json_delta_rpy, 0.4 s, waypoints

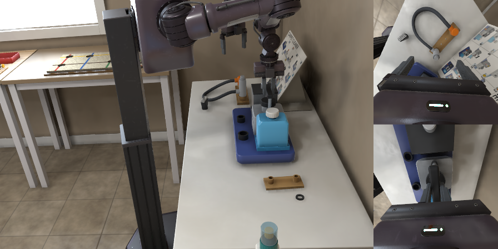R 432 -31 213, 1 0 -100, 97 -26 1, 21. L 421 373 269, 1 0 -100, 94 34 1, 110. Base. Camera -117 -1350 872, 14 86 -49, 98 -20 -8

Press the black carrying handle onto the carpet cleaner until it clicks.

{"right": {"position": {"x": -0.2, "y": 0.5, "z": -8.9}, "rotation": {"roll": -0.1, "pitch": 0.0, "yaw": 0.0}, "grip": 0.09}, "left": {"position": {"x": 0.1, "y": -0.1, "z": 0.0}, "rotation": {"roll": 0.0, "pitch": 0.1, "yaw": 0.0}}, "base": {"forward": 0.0, "left": 0.3, "turn_left": 0.0}}
